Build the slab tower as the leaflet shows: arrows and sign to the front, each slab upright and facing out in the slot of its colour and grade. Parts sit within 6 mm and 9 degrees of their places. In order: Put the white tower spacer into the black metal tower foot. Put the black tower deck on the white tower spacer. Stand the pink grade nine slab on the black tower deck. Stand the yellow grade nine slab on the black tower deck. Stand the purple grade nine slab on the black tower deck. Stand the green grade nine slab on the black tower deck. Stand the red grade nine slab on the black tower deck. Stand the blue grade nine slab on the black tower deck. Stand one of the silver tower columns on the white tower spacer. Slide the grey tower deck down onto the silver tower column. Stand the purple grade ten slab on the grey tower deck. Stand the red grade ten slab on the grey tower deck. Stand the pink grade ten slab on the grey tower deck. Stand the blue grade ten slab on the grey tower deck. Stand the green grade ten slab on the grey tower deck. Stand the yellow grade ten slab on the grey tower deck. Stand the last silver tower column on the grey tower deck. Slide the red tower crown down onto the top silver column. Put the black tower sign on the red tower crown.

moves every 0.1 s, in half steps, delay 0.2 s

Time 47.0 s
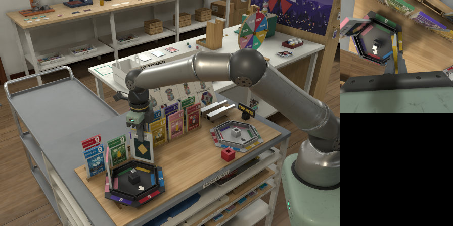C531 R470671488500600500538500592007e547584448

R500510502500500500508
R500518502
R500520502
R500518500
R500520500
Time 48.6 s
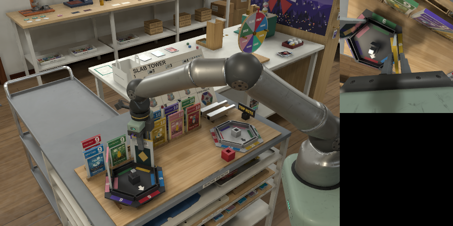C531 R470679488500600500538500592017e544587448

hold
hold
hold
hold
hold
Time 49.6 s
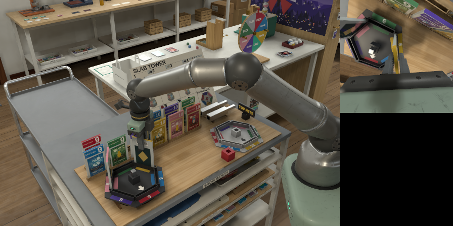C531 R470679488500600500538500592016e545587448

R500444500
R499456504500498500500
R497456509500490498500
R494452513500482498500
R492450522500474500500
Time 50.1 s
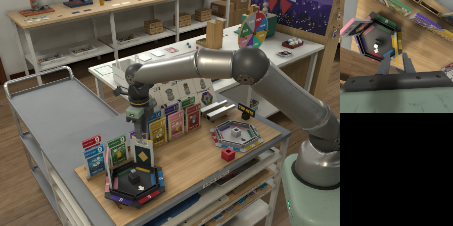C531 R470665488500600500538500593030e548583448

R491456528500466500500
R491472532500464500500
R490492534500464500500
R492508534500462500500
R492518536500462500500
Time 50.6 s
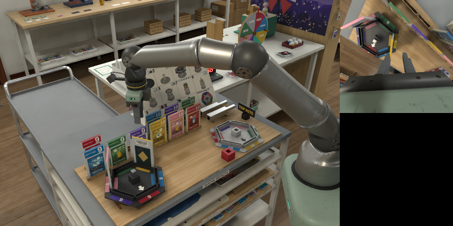C531 R468653494500600500512500599030e548581455

R492528536500464500500
R492536538500464500500
R490540538500464500500e482522524
R492542538500464500500e482524524
R492546538500464500500e483526527
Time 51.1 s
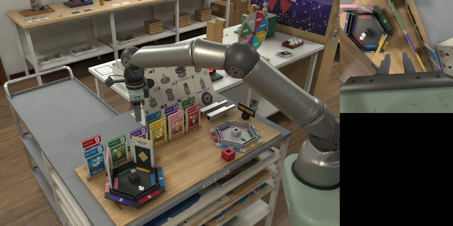C531 R466659504500600500476500597030e545585463

R490546538500464500500
R492542534500468502500
R495538527500474502500
R497528515500484500500
R497520507500494500500
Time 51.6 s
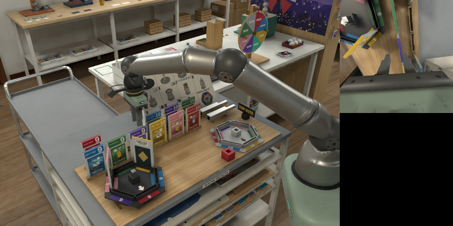C531 R463671514500600500445500584030e540593470

R498508502
hold
R500500500500500500500
hold
R500502500
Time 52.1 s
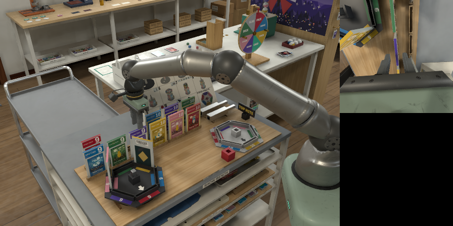C531 R463675517500600500439500580030e539595473

R500508498
R500516498500498500500
R500528498
R500538500
R500544502
R500542502
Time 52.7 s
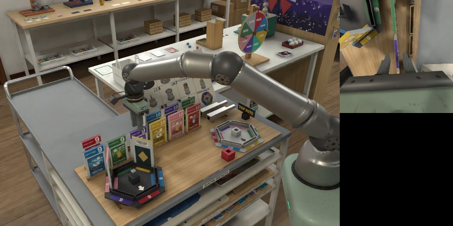C531 R463679516500600500438500579030e538596473

R500532500
R502522498
R500510500
hold
R500500500
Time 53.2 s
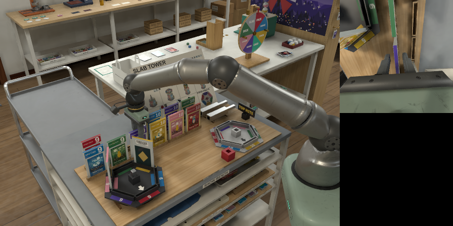C531 R463689517500600500439500579030e536599473

R500500500500500500470
hold
hold
hold
hold
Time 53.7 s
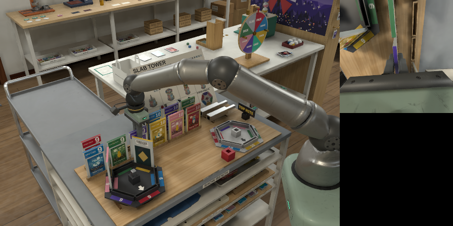C531 R463689517500600500439500579006e536600473

hold
R500488500
R500476500
R500464500
R500458498
R503456495500504500500
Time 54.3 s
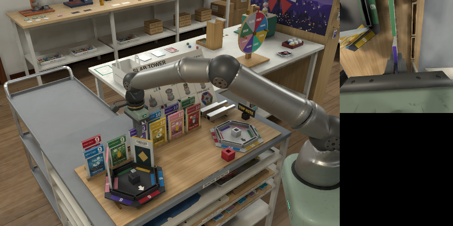C531 R463686517500600500439500579007e537599473

R507454493500510500500e509480484
R512442486500516498500
R512426478500522500500
R516414473500526500500
R516410467500530500500
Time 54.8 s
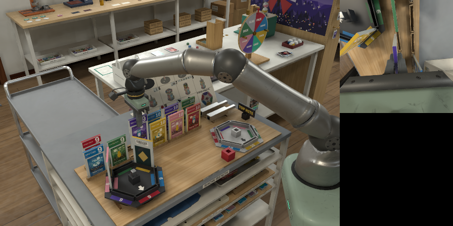C531 R465671514500600500446500584007e540593470

R515410461500532498500
R514412455500532498500
R509420446500534500500
R503432435500534500500
R497452423500532498500
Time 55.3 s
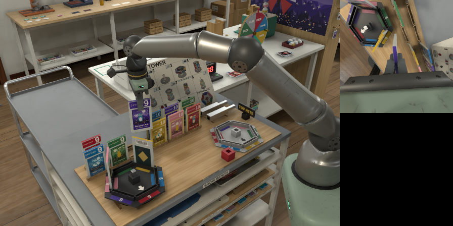C531 R469647503500600500474500596007e548581463

R489472415500530498500e506498454
R486494409500530500500e503502449
R485514405500530500500e501504449
R488536409500532500500e500508451
R489552415500532500500e498512452
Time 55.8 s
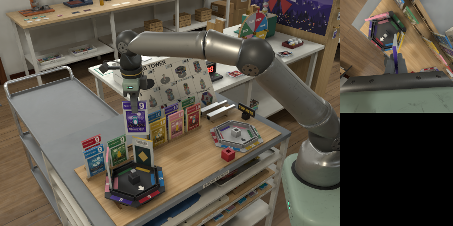C531 R467638480500600500504500600007e551578451

R484558420498528500500
R475562427498524500500
R470570434500520500500
R471574440500516500500
R478572457500512500500
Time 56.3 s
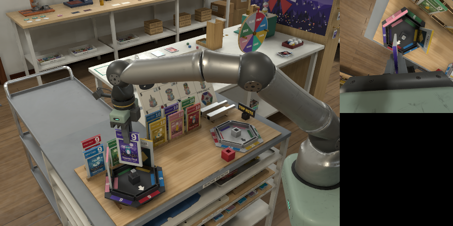C531 R461654458501600500531500595007e549583439

R487568474
R494550487500502502500
R499532496
R500514502
hold
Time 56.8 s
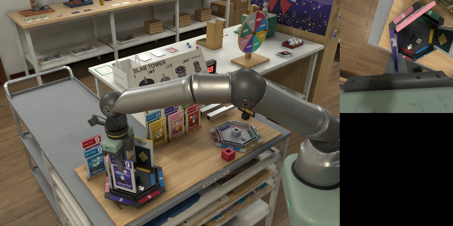C531 R457671449501600500538499593007e544592434

hold
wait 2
R496502501500502500508
R490504504
R487508504
R489512504
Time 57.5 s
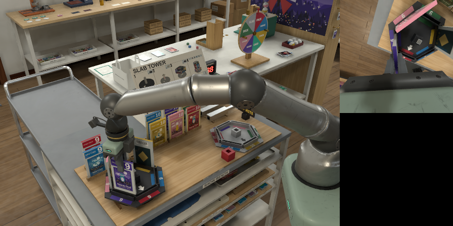C531 R457672450500600500538500592007e543593434

R494510501
R498508500
R500508500
R500510500
R500516500e497508494
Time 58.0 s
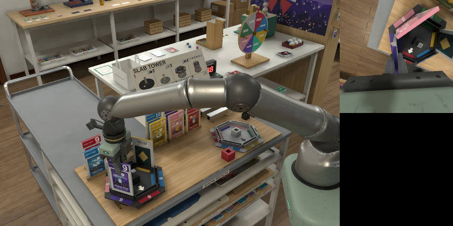C531 R455675451500600500538500592007e541595435

R500520500e497510492
R500518500
R500510502
hold
R500502500
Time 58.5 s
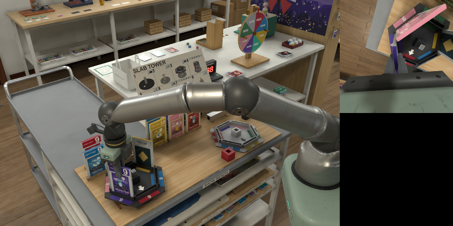C531 R455679451500600500538500592007e540597434

hold
hold
R500500500500500500510
R500500500500500500506
hold
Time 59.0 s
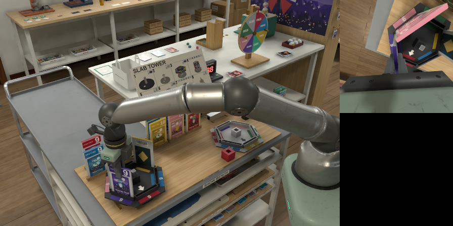C531 R455680451500600500538500592007e540597434

hold
hold
hold
hold
hold
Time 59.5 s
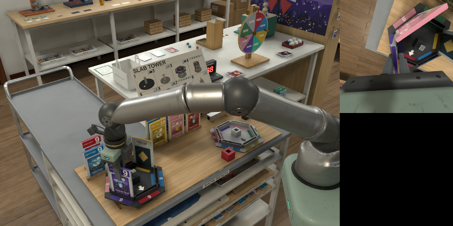C531 R455680451500600500538500592013e540597434

hold
hold
hold
hold
hold
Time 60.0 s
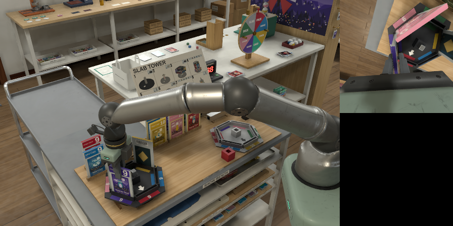C531 R455680451500600500538500592013e540597434

hold
hold
hold
hold
hold
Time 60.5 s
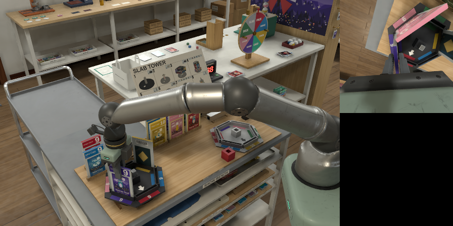C531 R455680451500600500538500592013e540597434

hold
R500488500500500500517
R500474500
R500456500
R500444500
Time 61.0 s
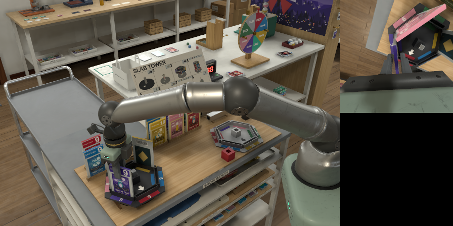C531 R455678451500600500538500592030e540597434

R500446500
R500456502
R499462508498494500500
R499464516498488500500
R499460529500478500500
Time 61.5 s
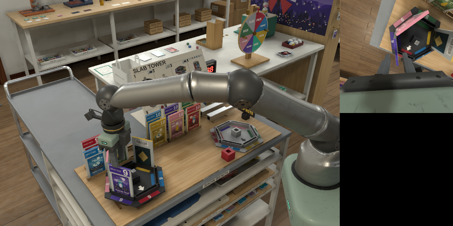C531 R455665451500600500538500593030e543593435

R498454537500470500500
R498456545500468500500
R494466548500466500500
R493484550500466500500
R491500554500466500500
